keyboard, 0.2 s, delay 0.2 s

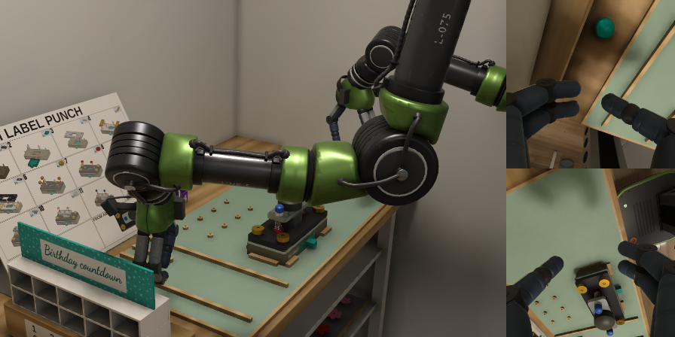R 225 459 1302, 0 100 0, 69 0 -73, 59, tips 0 -39 145, 12 37 146, -12 38 146. L -136 522 853, 1 100 0, 19 0 98, 20, tips 0 19 129, 12 -18 131, -12 -18 131. Base. Camera 630, 1 37 93, 100 -2 0

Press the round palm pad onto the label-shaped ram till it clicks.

esc
